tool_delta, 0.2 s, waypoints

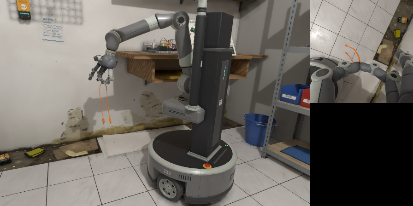R -313 237 1235, -27 96 -3, -72 -18 67, 0, tips 0 -14 158, 30 95 176, 0 4 161, -30 95 176. Base. Camera 928, 1 28 96, 100 -3 0

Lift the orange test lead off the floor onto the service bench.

R504504480t500508496i500500500m500487492r500500500 B500500500
